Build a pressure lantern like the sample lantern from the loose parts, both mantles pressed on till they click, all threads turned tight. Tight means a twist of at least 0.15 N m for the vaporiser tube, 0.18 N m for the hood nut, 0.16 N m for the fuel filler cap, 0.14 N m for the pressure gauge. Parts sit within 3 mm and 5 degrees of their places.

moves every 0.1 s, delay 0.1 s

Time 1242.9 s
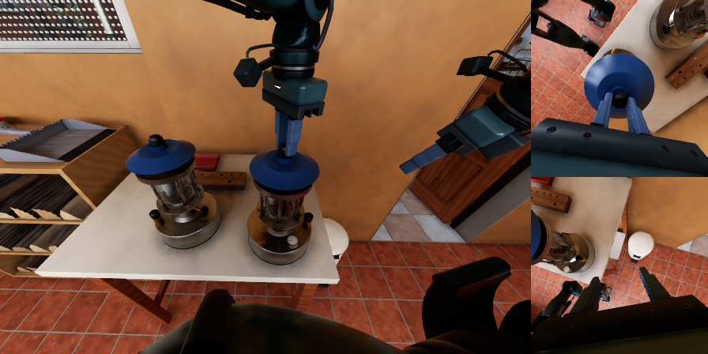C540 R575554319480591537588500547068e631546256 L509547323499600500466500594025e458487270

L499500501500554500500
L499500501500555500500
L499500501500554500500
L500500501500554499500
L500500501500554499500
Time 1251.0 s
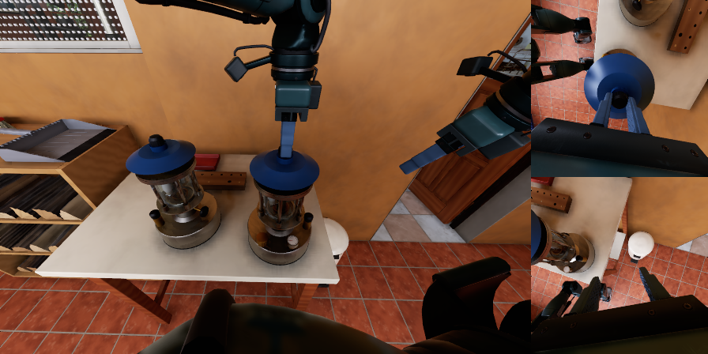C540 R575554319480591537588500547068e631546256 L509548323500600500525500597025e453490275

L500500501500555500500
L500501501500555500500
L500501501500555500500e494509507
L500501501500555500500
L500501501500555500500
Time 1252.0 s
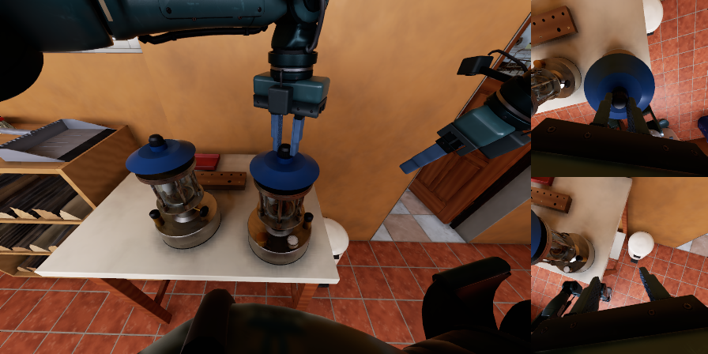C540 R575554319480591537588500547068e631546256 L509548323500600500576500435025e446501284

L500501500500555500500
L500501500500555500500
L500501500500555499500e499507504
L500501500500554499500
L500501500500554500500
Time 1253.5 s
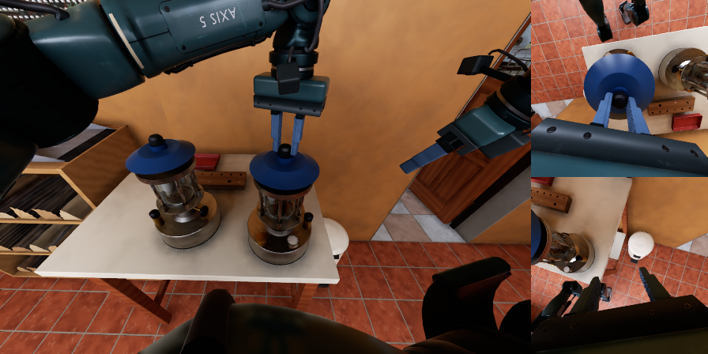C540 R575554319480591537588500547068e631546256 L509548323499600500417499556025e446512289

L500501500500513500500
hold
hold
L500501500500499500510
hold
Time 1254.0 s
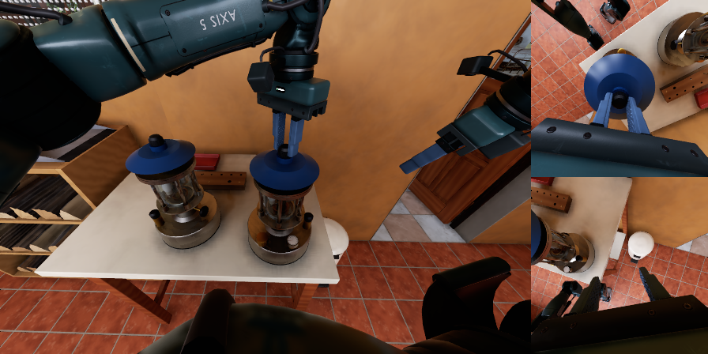C540 R575554319480591537588500547068e631546256 L509548323499600500431499572025e446512289

hold
hold
L500500500500496500500
L500500500500477500500
L500500500500457500500
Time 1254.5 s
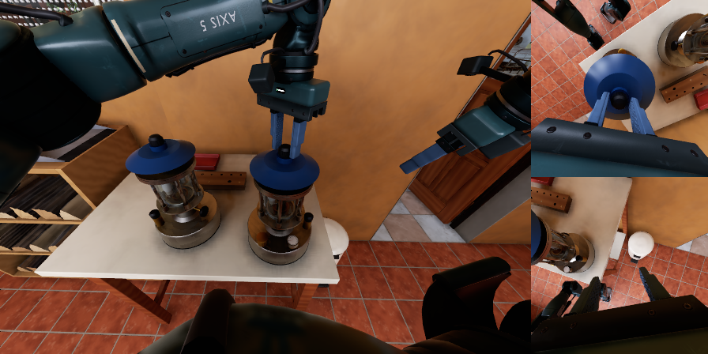C540 R575554319480591537588500547068e631546256 L509548323499600500426499567035e446512289

L500500499500448500500
L500500500500446500500
L500500500500445500500e500490495
L500499500500446500500
L500499500500445500500
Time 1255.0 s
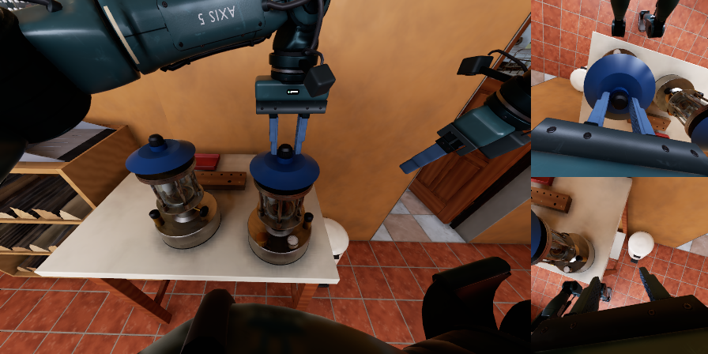C540 R575554319480591537588500547068e631546256 L509548323499600500403499477035e446507287

L500500500500445500500
L500500500500445500500
L500500500500446500500
L500500500500446500500e501489494
L500500501500445500500
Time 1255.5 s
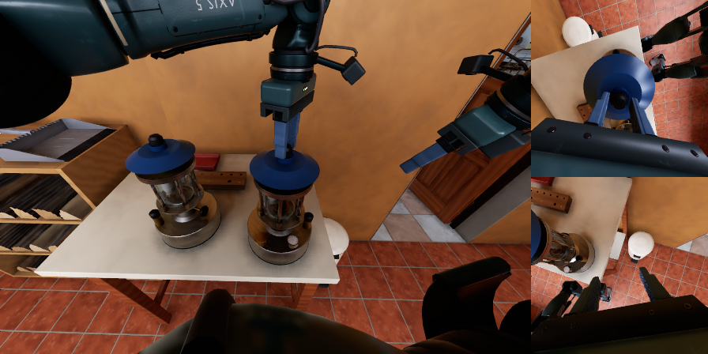C540 R575554319480591537588500547068e631546256 L509548323500600500468500405035e446503285

L500500500500445500500
L500500500500445499500
L500499500500446500500e503488492
L500499500500446500500
L501500500500446500500
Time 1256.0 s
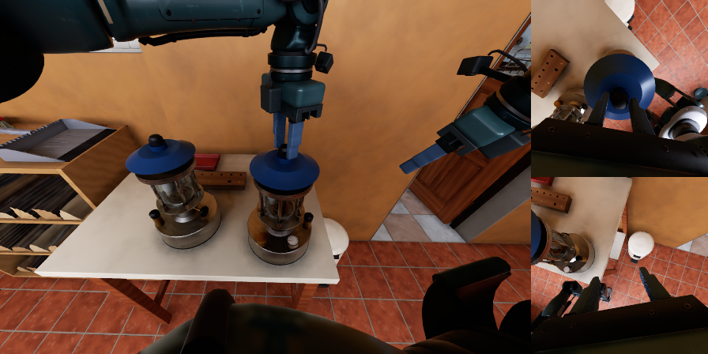C540 R575554319480591537588500547068e631546256 L509548323500600500564500423035e448497281

L500501500500446500500
L500500500500446500500e507488490
L500500500500445500500
L500499500500445500500
L500500500500446500500
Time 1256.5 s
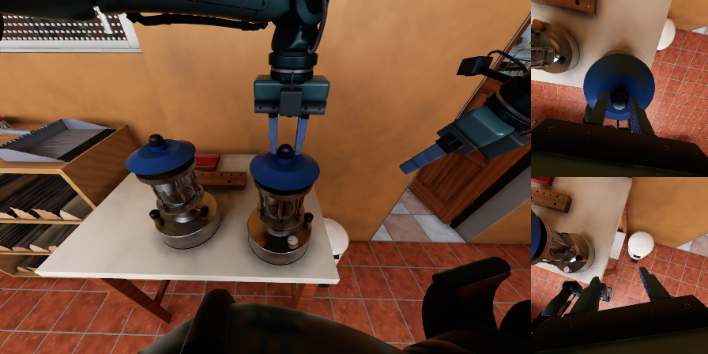C540 R575554319480591537588500547068e631546256 L509548323500600500599500513035e451492276

L500500500500446500500
L500500500500446500500
L500499501500445500500
L500500500500445500500e505496495
L500500500500446500500e501499499
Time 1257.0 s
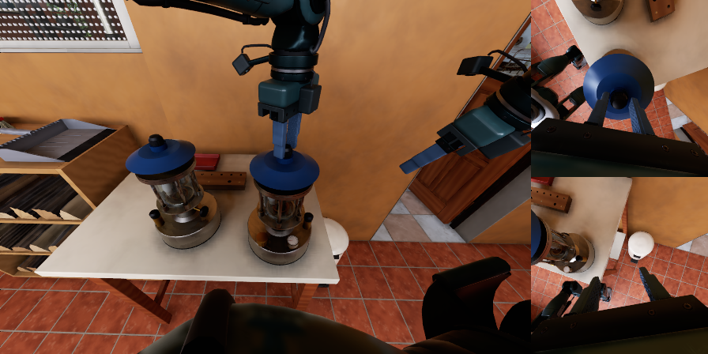C540 R575554319480591537588500547068e631546256 L509548323500600501542500591035e455488272

L499500500500446499500
L500500500500445499500
L500500500500449500500
L500500500500468500500
L500500500500488500500
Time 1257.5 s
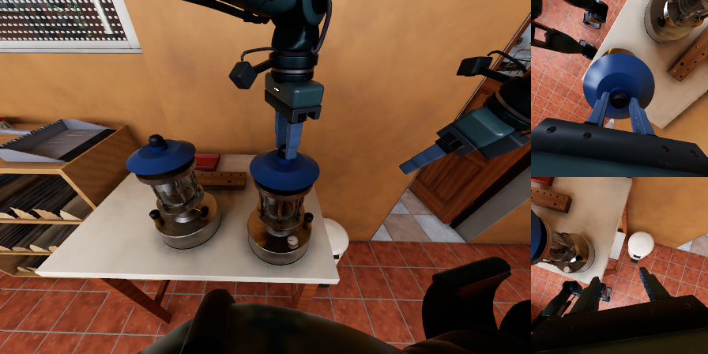C540 R575554319480591537588500547068e631546256 L509548323499600501450499587035e458486269

hold
hold
L500500500500501500479
hold
hold
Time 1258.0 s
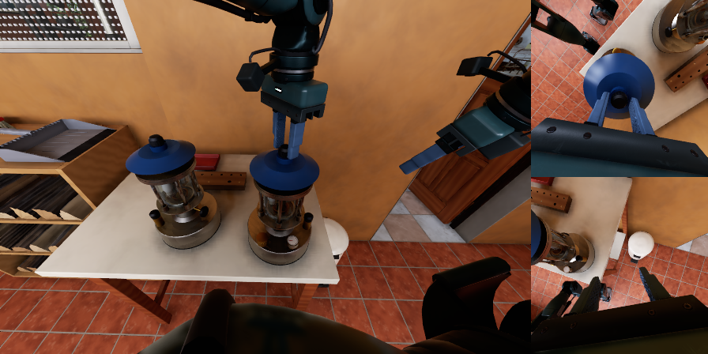C540 R575554319480591537588500547068e631546256 L509548323500600500446499584028e459486269

hold
L500500501500503500500
L500500501500522500500
L500500501500543500500
L500500501500553500500
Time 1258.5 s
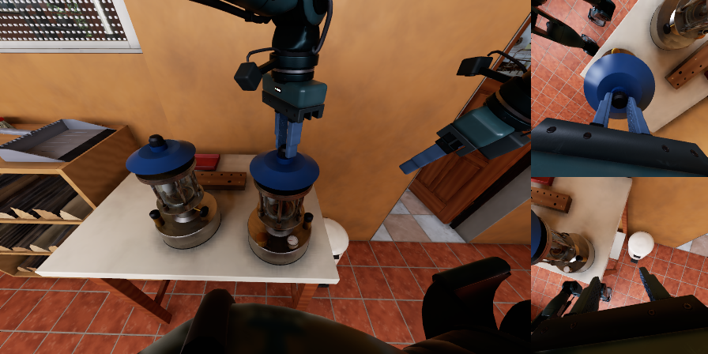C540 R575554319480591537588500547068e631546256 L509548323500600500466500594026e456487271

L500500501500555500500
L500500501500555500500
L500500501500554500500
L500500501500555500500
L500501501500555500500
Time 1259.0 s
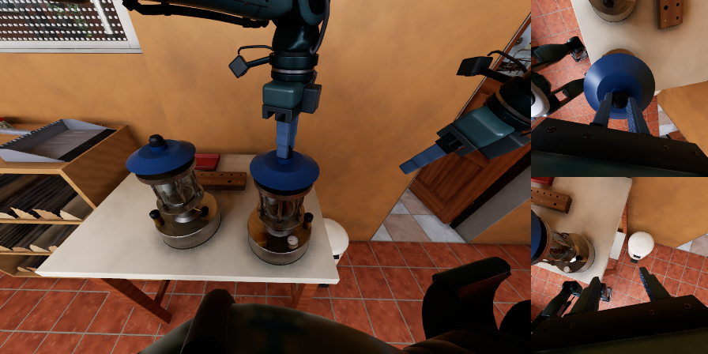C540 R575554319480591537588500547068e631546256 L509548323500600500561500579026e451492277

L500501501500555500500
L500501501500555500500e494509507
L500501501500555500500
L500501501500555500500
L500501501500555500500
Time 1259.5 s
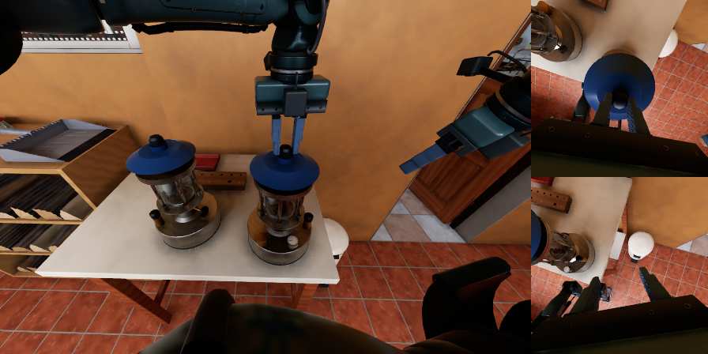C540 R575554319480591537588500547068e631546256 L509548323500600500599500490026e447498281

L500501501500555500500
L500501501500555500500
L501501501500555499500
L501501500500555499500
L501501500500555499500
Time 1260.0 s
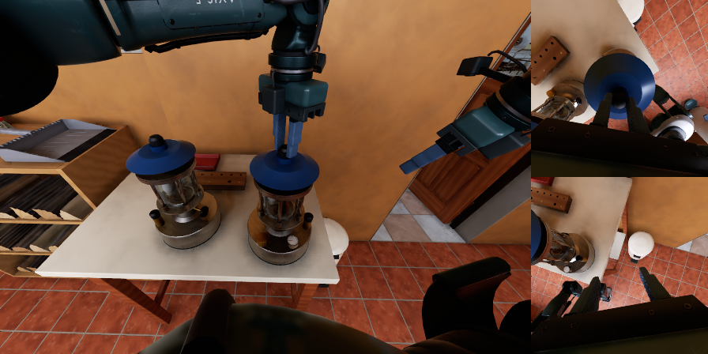C540 R575554319480591537588500547068e631546256 L509548323500600500544500410026e446504285

L501501500500555500500e499508504
L501501500500555500500
L501501500500554499500
L501501500500555499500
L501501500500555500500
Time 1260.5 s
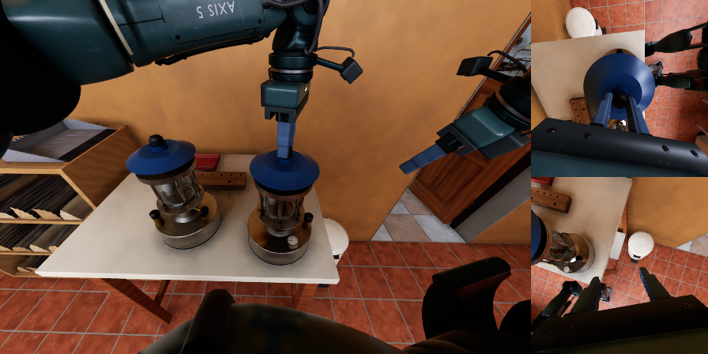C540 R575554319480591537588500547068e631546256 L509548323500600500447500415026e445508288

L500501500500555500500
L500501499500555499500
L500501499500555499500
L500501499500555500500e500500500
L500501499500554500500e500496498
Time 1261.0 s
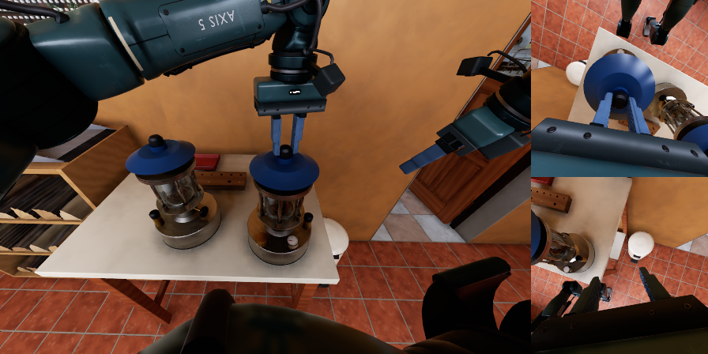C540 R575554319480591537588500547068e631546256 L509548323500600500400500500026e445512289

L500501499500555500500
L500501499500551500500
L500501499500532500500
L500501499500512500500
hold
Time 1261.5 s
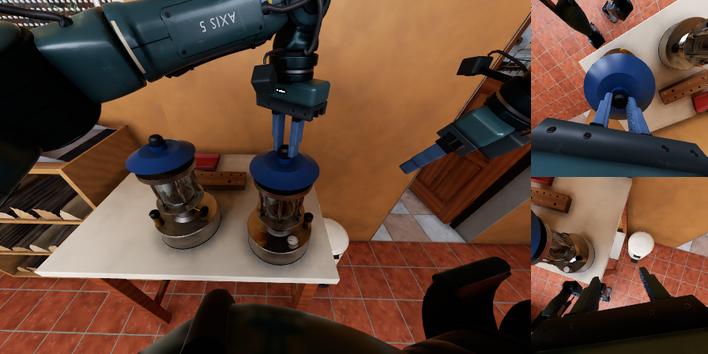C540 R575554319480591537588500547068e631546256 L509548323499600500429499571026e445513289

hold
L500501500500500500510
hold
hold
hold
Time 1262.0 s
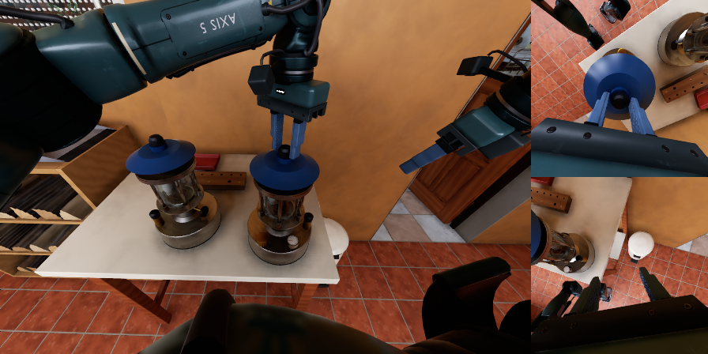C540 R575554319480591537588500547068e631546256 L509549323499600500430499571036e446513290

L500500499500496500500
L500500500500478500500
L500500500500459500500
L500499500500450500500e500491496
L500499500500449500500
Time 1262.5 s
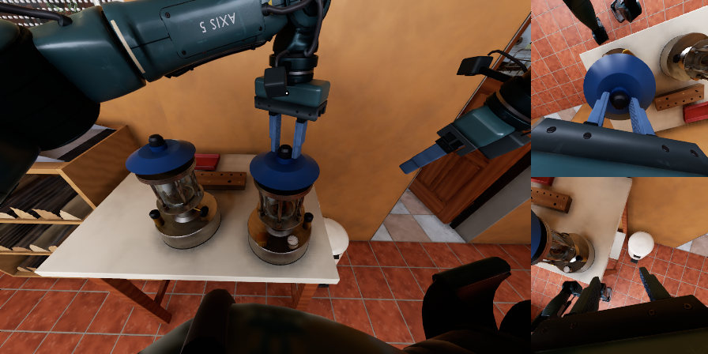C540 R575554319480591537588500547068e631546256 L509549323499600500408499538036e445511289

L500500500500448500500
L500500500499448500500
L500500500499447500500
L500500500500448500500e500490495
L500500500500448500500
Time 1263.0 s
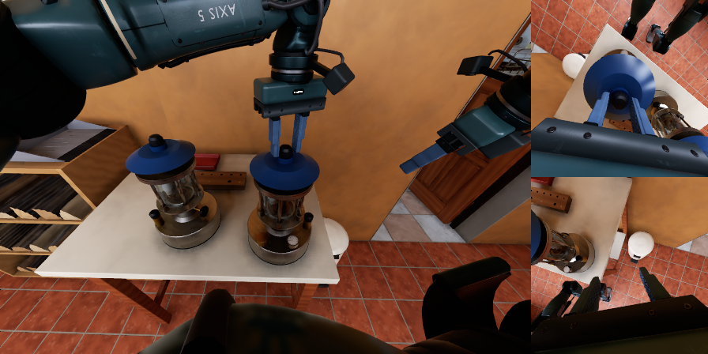C540 R575554319480591537588500547068e631546256 L509548323500600499416499445036e446506287

L500500500500448500500
L500500500500448500500
L500500500500448500500
L500499500500448500500e502489493
L500500501500448500500
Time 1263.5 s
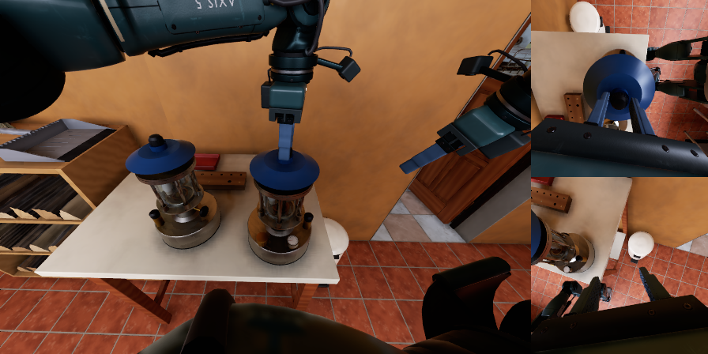C540 R575554319480591537588500547068e631546256 L509549323500600500488500401036e446503285

L500500500500447500500
L500500500500448500500
L500499500500448500500
L500499500500448500500e506487491
L500500500500448500500
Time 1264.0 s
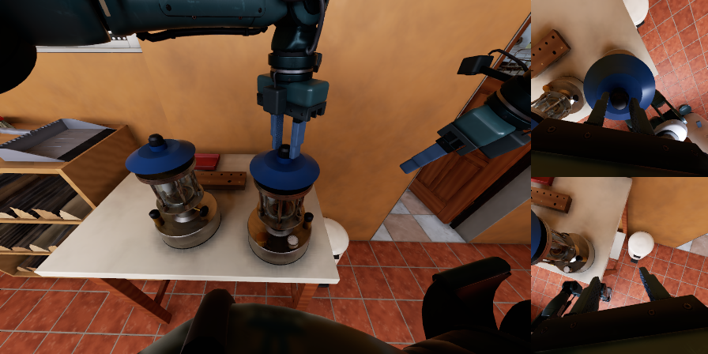C540 R575554319480591537588500547068e631546256 L509548323501600500581500441036e448496280

L500500500500448500500
L500500500500448500500
L500500500500451500500
L500500500500469500500
hold
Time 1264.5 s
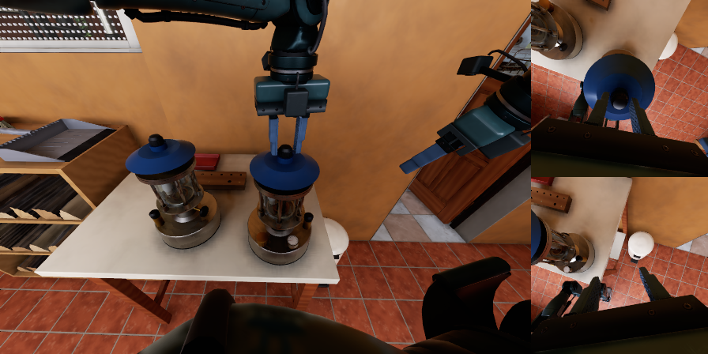C540 R575554319480591537588500547068e631546256 L509548323500600501596500528036e451492276

hold
hold
L500500500500500500479
hold
hold
hold
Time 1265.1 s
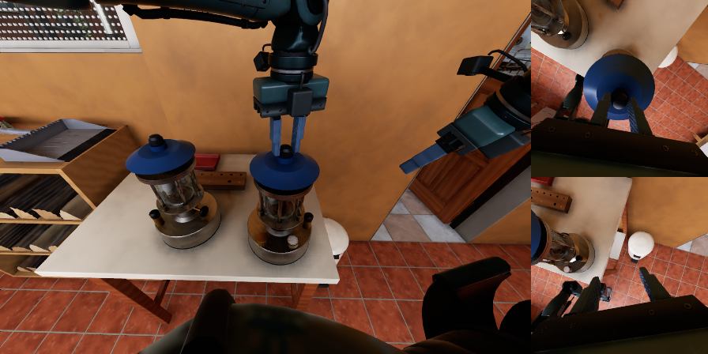C540 R575554319480591537588500547068e631546256 L509548323500600501595500532026e451492276

hold
hold
L500500500500512500500
L500500500500532500500
L500500500500546500500e495507507
L500500500500551500500
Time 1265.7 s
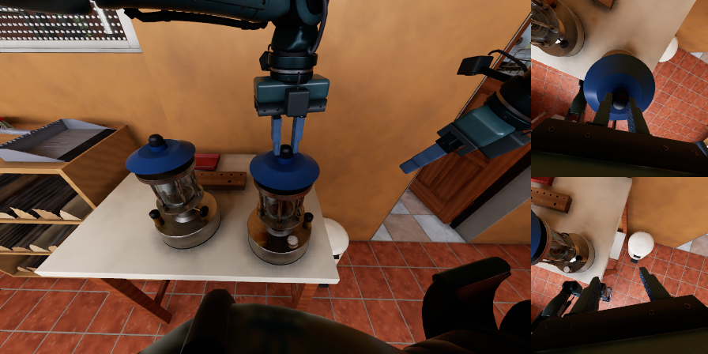C540 R575554319480591537588500547068e631546256 L509548323500600501600500502025e450494278

L500501500500552500500
L500501500500552500500
L500501500500551500500
L500501500500552500500
L500501500500552500500
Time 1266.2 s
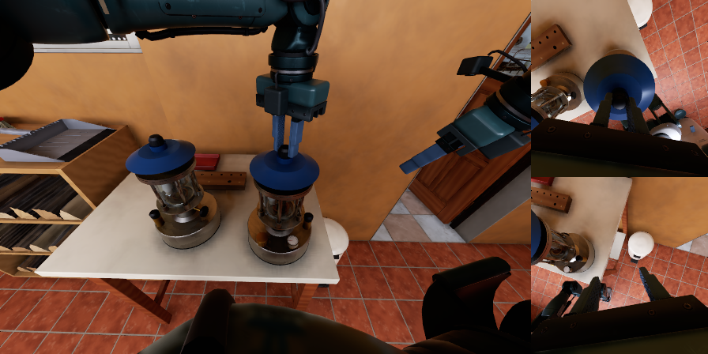C540 R575554319480591537588500547068e631546256 L509548323500600500559500419025e447499283

L500501500500551500500e498508505
L500501500500552500500
L500501500500552500500
L499501500500552500500
L500501500500552500500
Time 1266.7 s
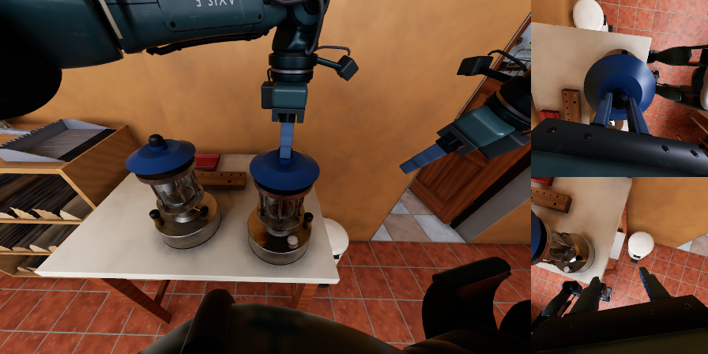C540 R575554319480591537588500547068e631546256 L509548323500600500468500405025e446504286

L500501500500552500500
L500501500500552500500
L500501500500553500500
L500501500500553500500e500506503
L500501500500553500500
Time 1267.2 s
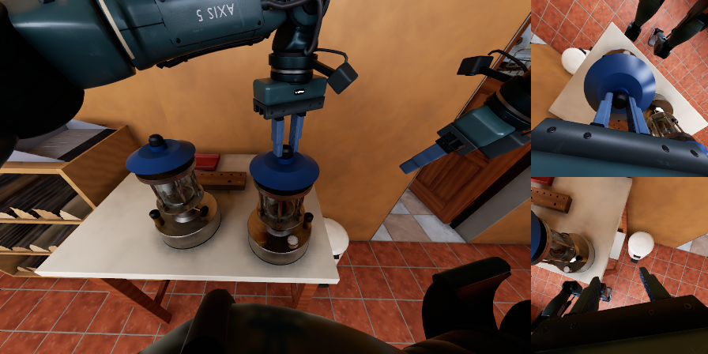C540 R575554319480591537588500547068e631546256 L509548323500600500404500471025e445509288

L500501500500553500500
L500501499500542500500
L500501500500521500500
hold
hold
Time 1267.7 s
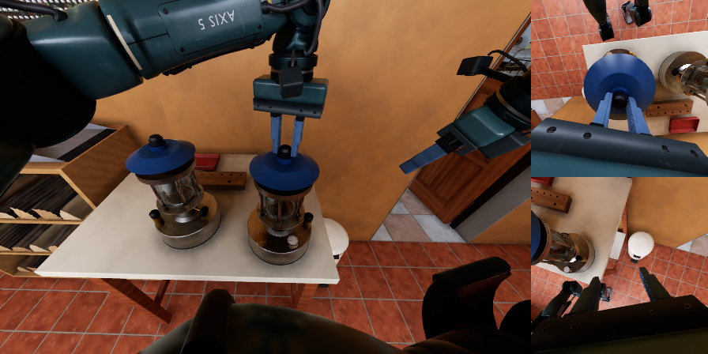C540 R575554319480591537588500547068e631546256 L509549323500600500407500536025e445511289

L500501500500509500500
L500501500500516500500
L500501500500513500500
hold
hold
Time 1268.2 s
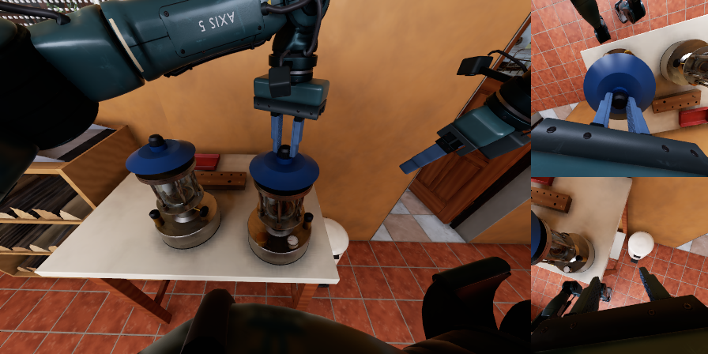C540 R575554319480591537588500547068e631546256 L509549323500600500413500550025e445512289

L500501500500501500510
hold
hold
hold
L500499499
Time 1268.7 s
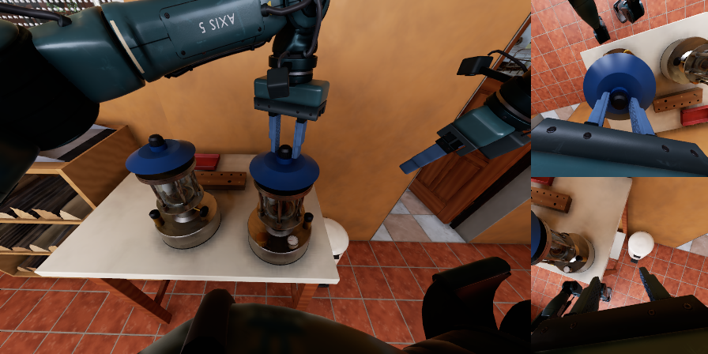C540 R575554319480591537588500547068e631546256 L509549323500600500414500550035e445512289

hold
hold
hold
L500490500
L498481500500499500500
L491480496499492500500e495485493
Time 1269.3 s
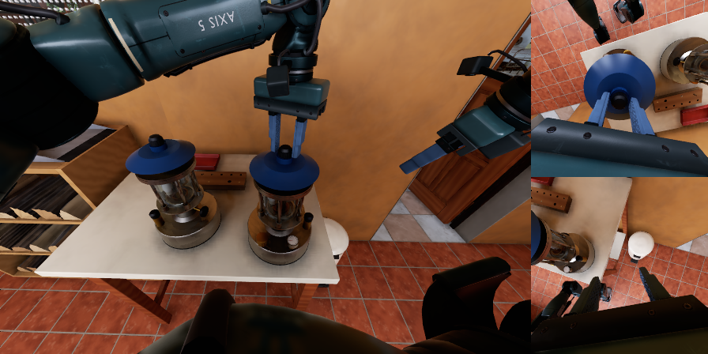C540 R575554319480591537588500547068e631546256 L509546323500600500414500550035e446510288

L481485492498483500500e483481491
L472492488497476500500e471485491
L468499485496472500500e464492493
L466502485495470500500e462496493
L466503485495469500500
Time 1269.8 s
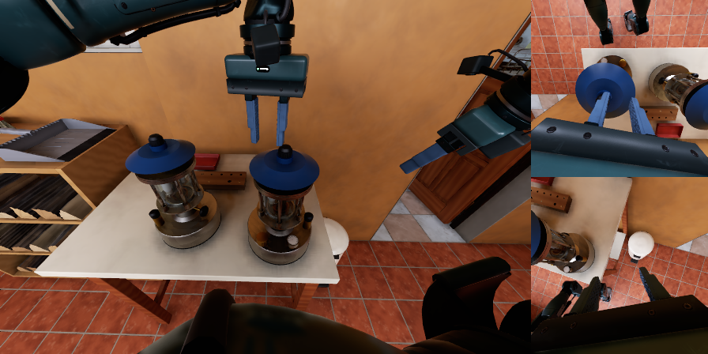C540 R575554319480591537588500547068e631546256 L497541317501600495401501514035e431504284

L466503485496469500500
L466503485496470500500
L466502485496470499500
L467502485496470498500e462498479
L466503485497469498500
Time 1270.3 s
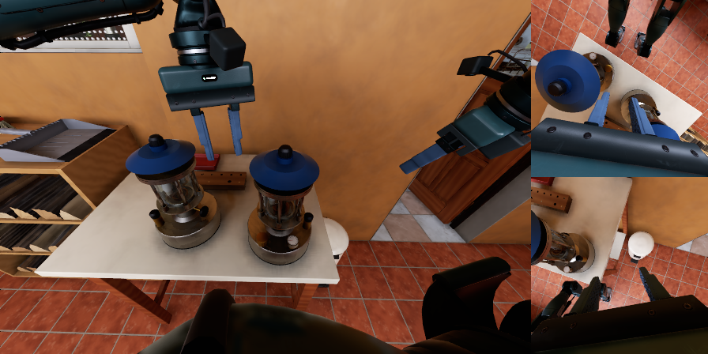C540 R575554319480591537588500547068e631546256 L478543309507599490409502459035e410503276

L467503486497469498500
L467503486497470498500
L467503486498470497500
L467504486498470497500
L466503487498470497500
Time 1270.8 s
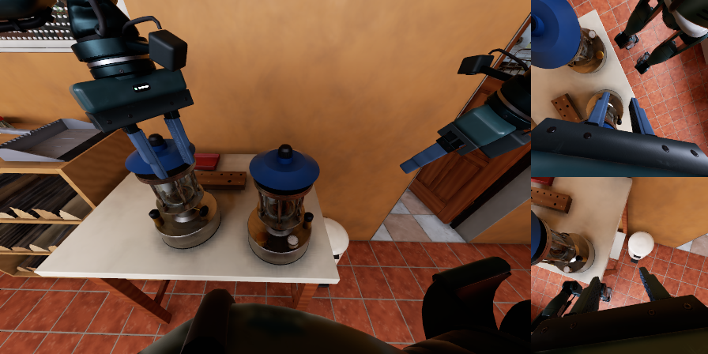C540 R575554319480591537588500547068e631546256 L461544301517598493446503416035e390505261

L467504488498470497500
L467504487499469496500
L466503487499470496500
L465504487499470497500
L466504488499470497500
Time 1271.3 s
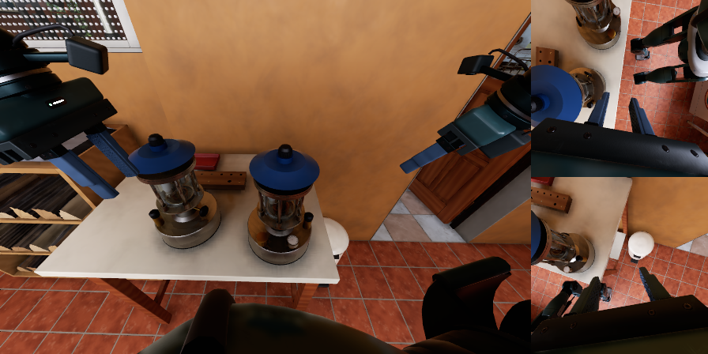C540 R575554319480591537588500547068e631546256 L443547294526597503500503400035e375513241

L466504487500469497500
L465504487501470497500
L464504487501470497500e489521461
L465504488501470497500e492521462
L465505488501470498500
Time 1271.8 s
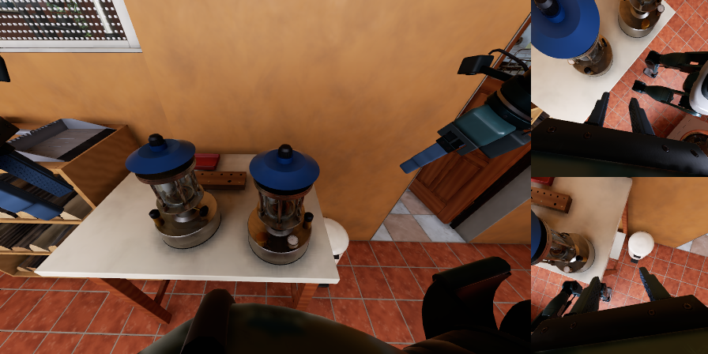C540 R575554319480591537588500547068e631546256 L424549287526595519554502416035e367525219

L464505488502470498500
L463505487502469498500
L463505487502469498500
L464505487503470498500
L465505488503471499500
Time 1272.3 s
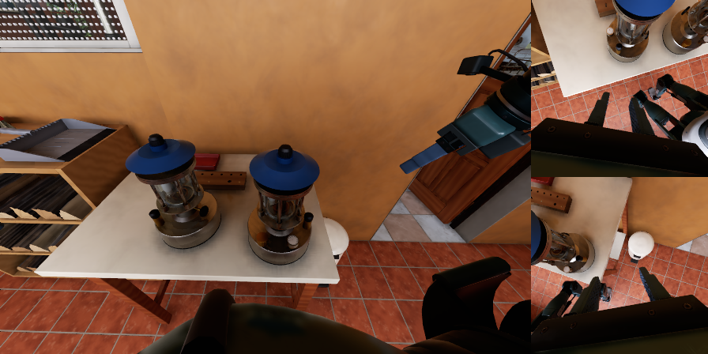C540 R575554319480591537588500547068e631546256 L405552280515592535591501459035e367540203

L467505488502473499500
L474504490502479499500
L483502493501486499500
L492501497500493500500
hold
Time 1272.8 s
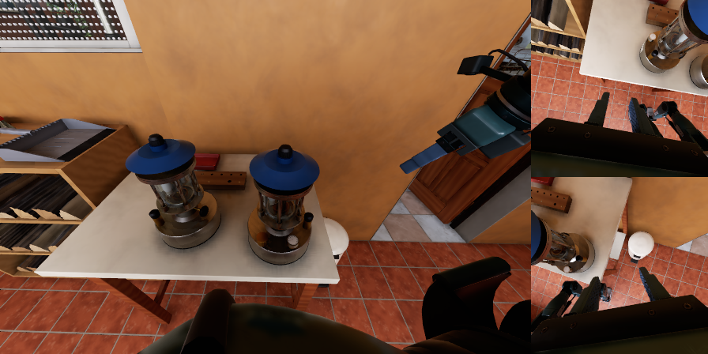C540 R575554319480591537588500547068e631546256 L392554276502591542600499496035e369547196

hold
L500500500500500500500
hold
hold
hold
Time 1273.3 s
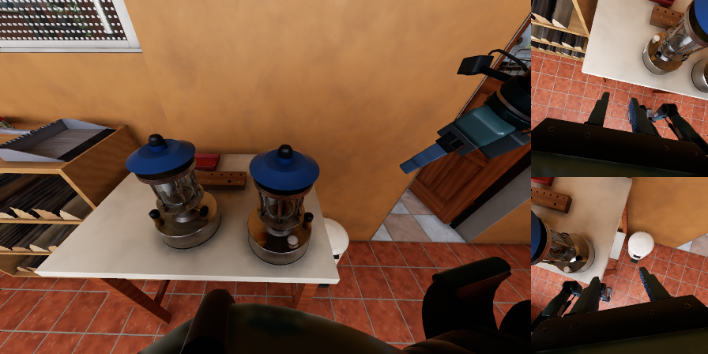C540 R575554319480591537588500547068e631546256 L391554275501591542600500497035e369547196

hold
hold
hold
hold
hold
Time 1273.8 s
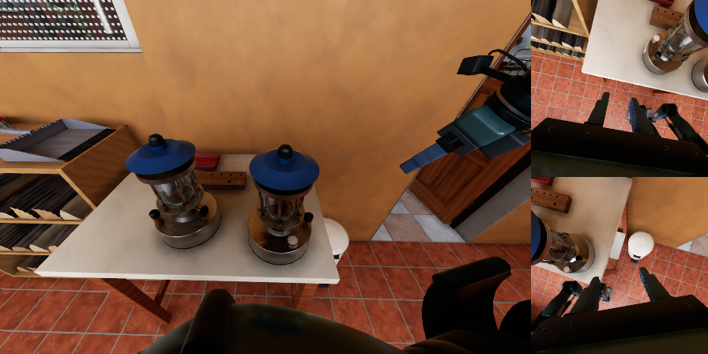C540 R575554319480591537588500547068e631546256 L391554275501591542600500497035e369547196

done
